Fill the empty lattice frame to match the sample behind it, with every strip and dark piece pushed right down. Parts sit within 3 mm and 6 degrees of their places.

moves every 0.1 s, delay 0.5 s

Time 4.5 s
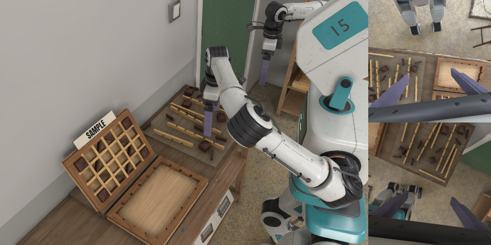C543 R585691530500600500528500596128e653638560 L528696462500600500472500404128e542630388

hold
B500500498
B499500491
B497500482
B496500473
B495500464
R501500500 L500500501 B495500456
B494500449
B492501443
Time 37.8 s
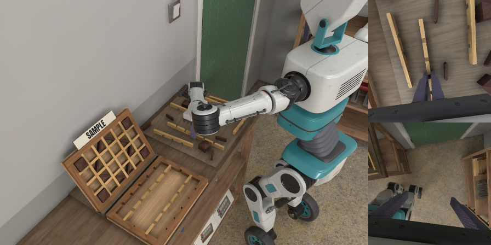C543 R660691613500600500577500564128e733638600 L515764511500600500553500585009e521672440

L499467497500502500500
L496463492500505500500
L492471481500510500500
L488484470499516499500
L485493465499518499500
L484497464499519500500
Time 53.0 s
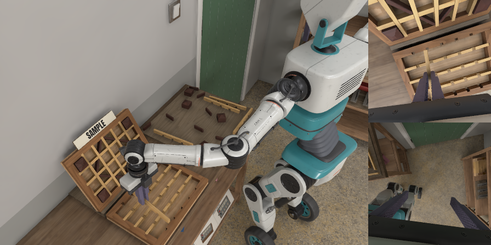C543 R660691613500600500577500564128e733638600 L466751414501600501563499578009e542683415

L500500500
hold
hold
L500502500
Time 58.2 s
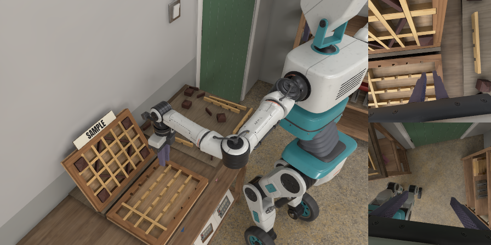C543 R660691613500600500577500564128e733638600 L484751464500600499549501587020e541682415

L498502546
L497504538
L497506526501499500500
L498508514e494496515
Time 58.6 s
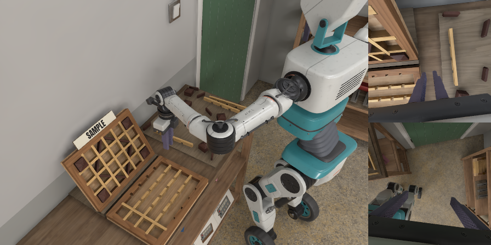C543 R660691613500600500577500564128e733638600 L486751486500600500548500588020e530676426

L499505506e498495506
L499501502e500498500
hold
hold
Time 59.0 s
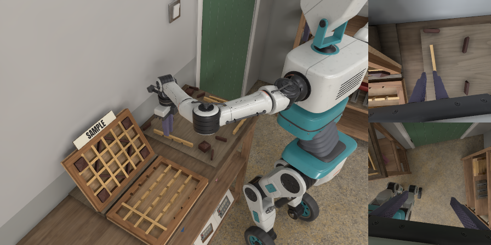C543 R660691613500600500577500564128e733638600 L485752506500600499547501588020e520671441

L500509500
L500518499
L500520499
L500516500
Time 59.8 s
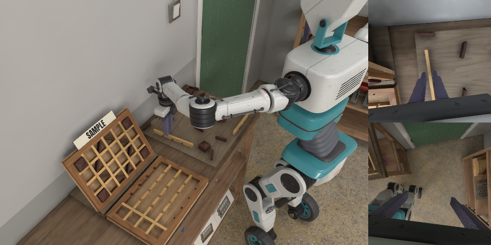C543 R660691613500600500577500564128e733638600 L484758510500600500546500589020e518671446

hold
L500500500500501500480
hold
hold
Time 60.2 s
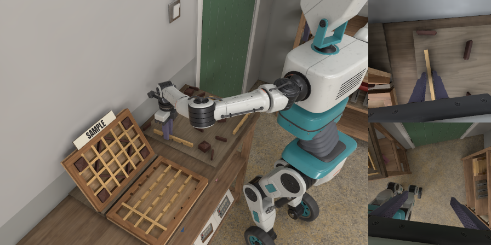C543 R660691613500600500577500564128e733638600 L484763510500600500546500589020e518672447

hold
hold
hold
hold
hold
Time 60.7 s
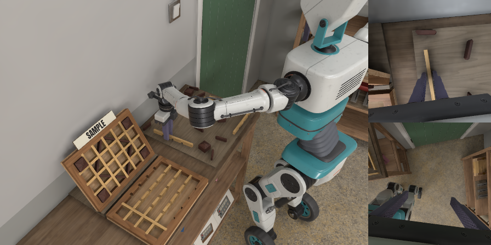C543 R660691613500600500577500564128e733638600 L484764510500600500547500588020e518672447

L500489500
L501478498
L507473487
L514473475
L518480462
L520489453500501499500
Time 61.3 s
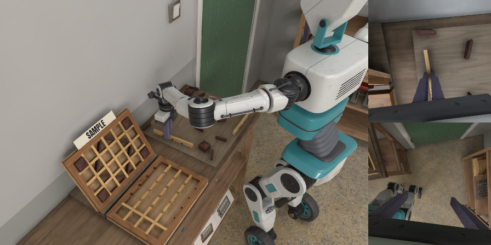C543 R660691613500600500577500564128e733638600 L484763510500600500547500588009e518672447

L518496448
L514498447499501499500e536520460
L510500446499501499500e537520465
L505500445e537519471
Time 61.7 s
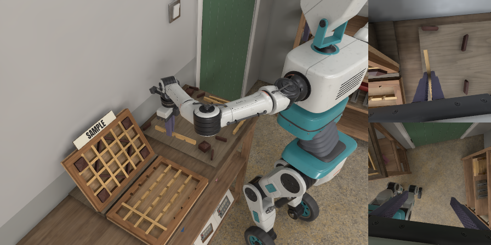C543 R660691613500600500577500564128e733638600 L488752502499600500547500588009e522672438

L498500444499501500500e533516478
L492501446499502500500
L486501447
L481500448499501500500
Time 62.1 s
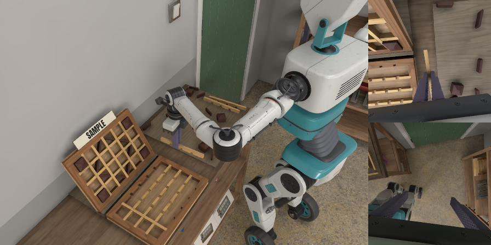C543 R660691613500600500577500564128e733638600 L496750480500600501548500588009e536679419

L475500451e504501498
L470500453499501500500e497501502
L466502457e489497506
L463504460499501501500e482494510
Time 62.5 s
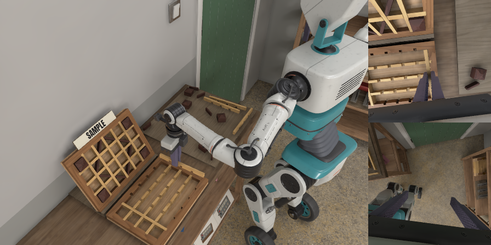C543 R660691613500600500577500564128e733638600 L495750456500600501550499587009e552686409

L465507466e479493512
L469511474499501501500e478493514
L479513484
L488512492
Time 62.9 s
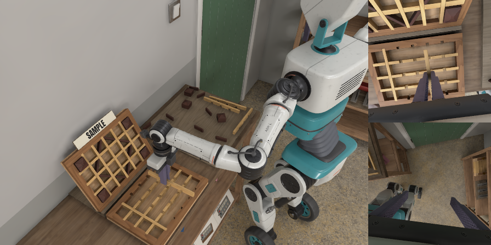C543 R660691613500600500577500564128e733638600 L484750434501600501551499586009e554686407

L494508497
L497502500500500501500
L499500501
hold
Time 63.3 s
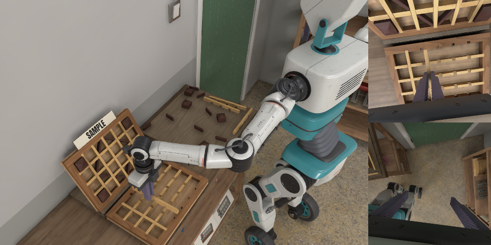C543 R660691613500600500577500564128e733638600 L470754420501600501552499585009e545684412

hold
hold
L500501500
L500504501
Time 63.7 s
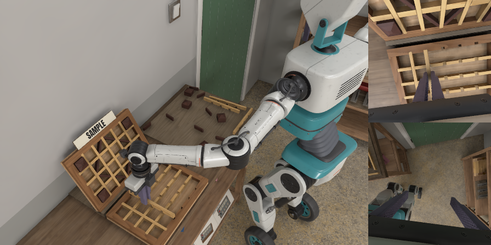C543 R660691613500600500577500564128e733638600 L468756419500600500553500585009e543683414

L500505501
L500505500
L500504500
L500503499
L500502499
L501502500
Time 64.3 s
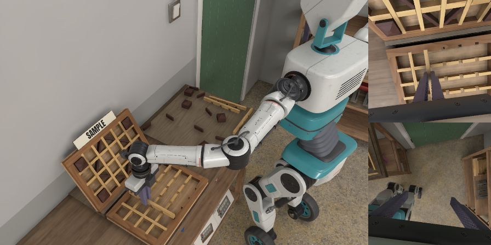C543 R660691613500600500577500564128e733638600 L468758419500600500553500585009e543683414

L501502502
hold
L500502501
L500503500
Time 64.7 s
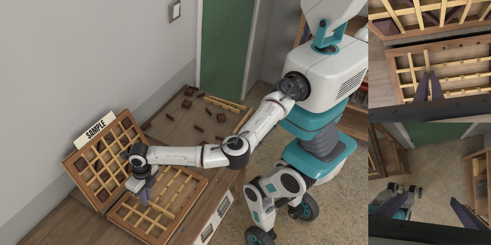C543 R660691613500600500577500564128e733638600 L468759419500600500553500585009e543683414

L499504500
L500505500
L500505500
L500506500
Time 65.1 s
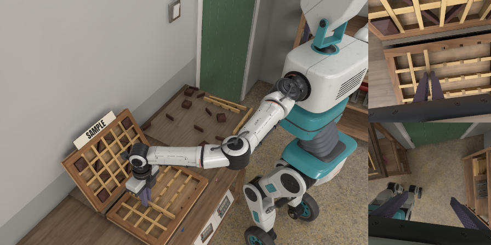C543 R660691613500600500577500564128e733638600 L468760419500600500553500585009e543683414

L500506500
L500504500
hold
hold
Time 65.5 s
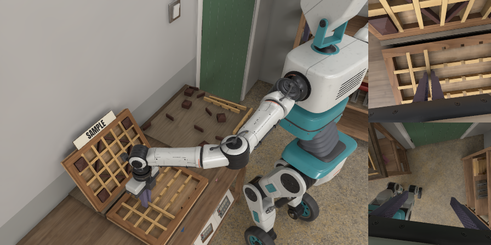C543 R660691613500600500577500564128e733638600 L468762419500600500553500585009e542683415

L500501500500500500511
L500500500
hold
hold
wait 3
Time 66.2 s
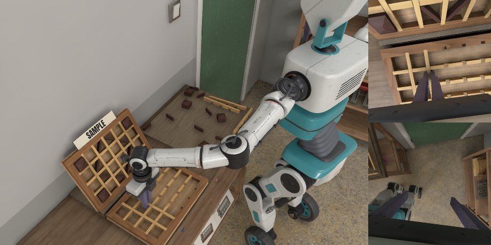C543 R660691613500600500577500564128e733638600 L468763419500600500552500585009e542683415

hold
L500489500
L501478502
L507474512e509503494
L514476525e512505492
L520483536500499500500e512505492
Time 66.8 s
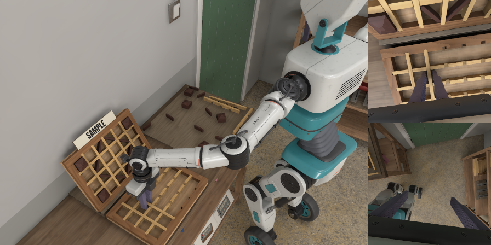C543 R660691613500600500577500564128e733638600 L468763419500600500552500585020e542683415

L525492544500499499496e509502494
L527497548e507503496
L528500548501499499500e505502497
L528501548e500501500
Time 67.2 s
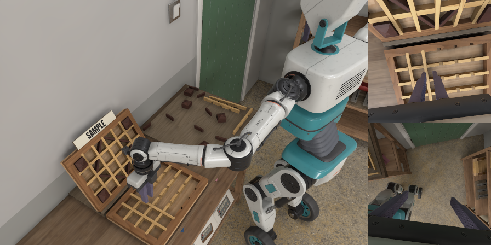C543 R660691613500600500577500564128e733638600 L470754423500600500552500585020e544683413

L528501549e495498503
L527500549501499499500e492497505
L527500548e489496507
L527501549e485494510
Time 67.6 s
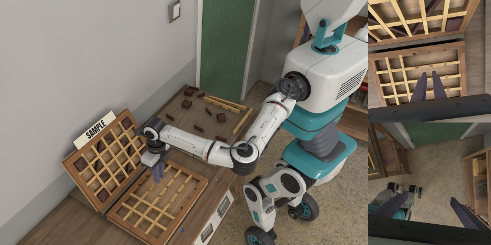C543 R660691613500600500577500564128e733638600 L480751442499600499552501586016e549685410

L528501549e482492513
L528500548500499499500e478492518
L527500548
L527500548
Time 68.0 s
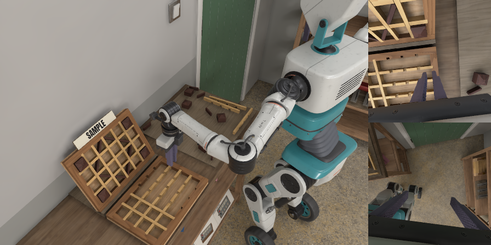C543 R660691613500600500577500564128e733638600 L492751463499600500550501587016e547684411

L527500547501499499500
L527500548
L527500548501499500500
L527500548
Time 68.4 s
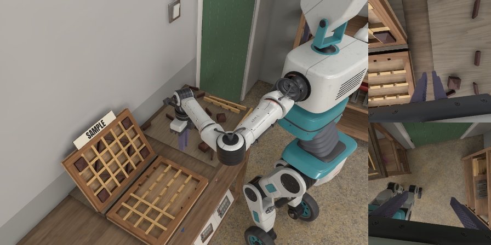C543 R660691613500600500577500564128e733638600 L504751485500600499549501587016e539681417

L527500548e478481548
L527500548501499499500e481483552
L526499548e486485555
L527500548e490489556
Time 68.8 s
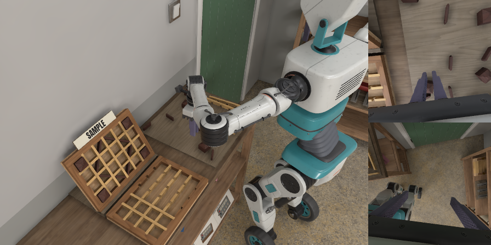C543 R660691613500600500577500564128e733638600 L515751506500600499548501587016e527674430

L526500547501499500500e495492555
L527500547
L527500548
L527500548
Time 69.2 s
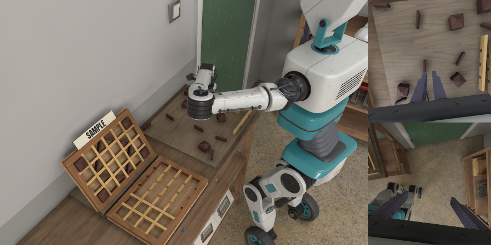C543 R660691613500600500577500564128e733638600 L527751527500600499547500588016e517667452

L526500547501499500500
L524502542
L520504536
L513507525e510502525
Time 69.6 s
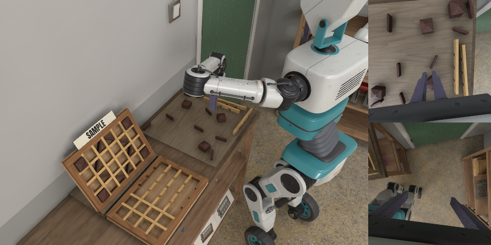C543 R660691613500600500577500564128e733638600 L539751548500600500546500589016e514663477

L507508514
L503506505
hold
L500500500
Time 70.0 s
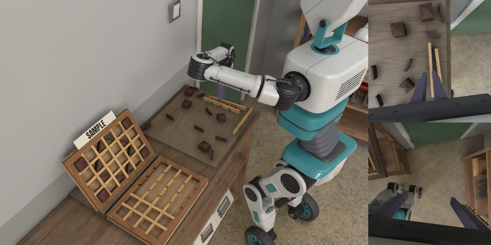C543 R660691613500600500577500564128e733638600 L549752567500600499546500589016e518663500

hold
L499501500
L499509500
L499517500
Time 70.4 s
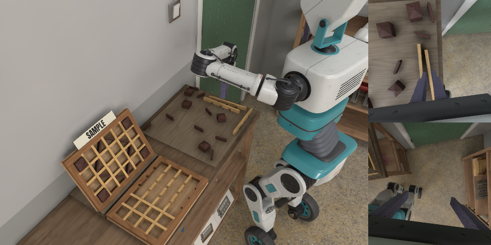C543 R660691613500600500577500564128e733638600 L552754573500600500546500589016e521664508

L500519500
L500516500
L500512500
L500507500
L500503500
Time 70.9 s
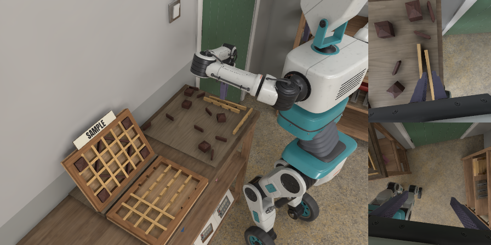C543 R660691613500600500577500564128e733638600 L552757573500600500546500589016e521665508

L500501500
L500500500500499500484
hold
hold
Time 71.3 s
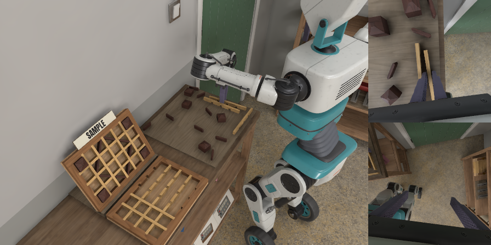C543 R660691613500600500577500564128e733638600 L552763573500600500546500589016e521669510

hold
hold
hold
hold
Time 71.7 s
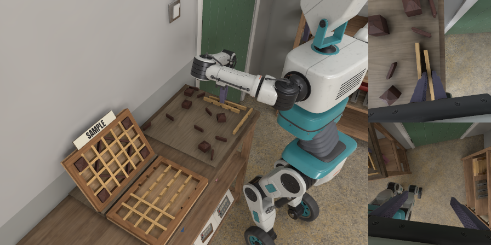C543 R660691613500600500577500564128e733638600 L552764573500600500545500589016e521670510

hold
L500490500
L499479498
L494472488
L487472476499501500500
L480479464
L475488456e486493451
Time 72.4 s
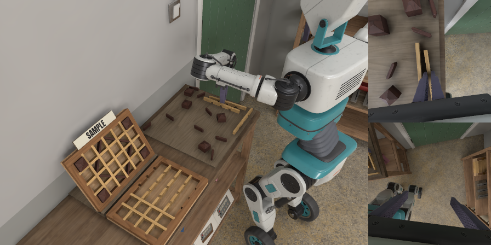C543 R660691613500600500577500564128e733638600 L552764573500600500545500589009e521669510

L473496452499501500500e489495448
L473499452
L474500452499501500500
L473500451
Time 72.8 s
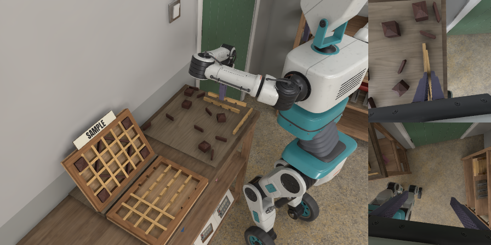C543 R660691613500600500577500564128e733638600 L549753568500600501545500589009e518664502

L473500451499501500500
L473500451
L474501452499501500500
L473501452
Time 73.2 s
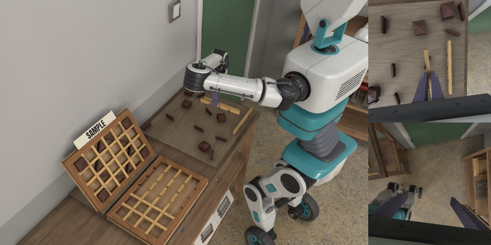C543 R660691613500600500577500564128e733638600 L538750548500600501546500589009e514662479

L473500452500501501500
L473500452
L473500452499501500500
L473500451
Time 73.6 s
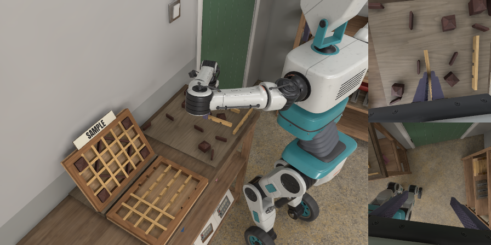C543 R660691613500600500577500564128e733638600 L527750526500600500548500588009e516667453

L473500452499501500500e528516470
L473500452499501501500e527519475
L473500452
L473500451499501500500
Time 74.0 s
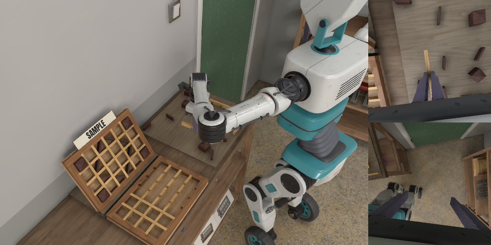C543 R660691613500600500577500564128e733638600 L515750505500600501549499587009e527674430

L473500451
L473500452e514506491
L473501453499501501500e510505494
L473503454e507503496
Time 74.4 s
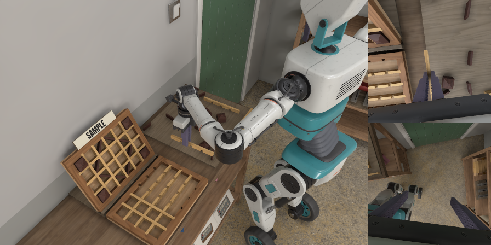C543 R660691613500600500577500564128e733638600 L504750484500600501550499586009e539682417

L476507458499501501500e505502497
L480511466e500501500
L487514478
L493513490
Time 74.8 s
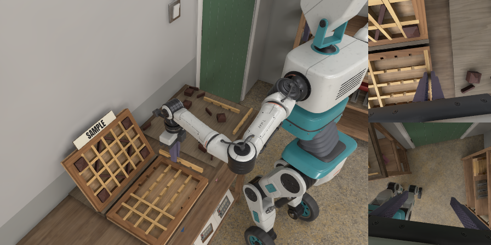C543 R660691613500600500577500564128e733638600 L493750462501600501551499586009e548685411

L497508497
hold
hold
hold
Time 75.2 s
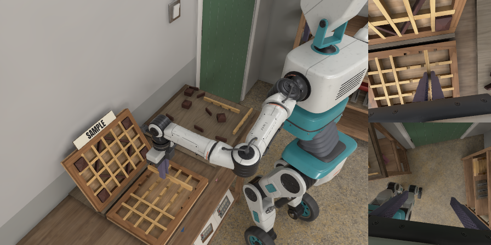C543 R660691613500600500577500564128e733638600 L483753444501600500552499585009e550686410

L500501500
L500503500
L500505500
L500505500
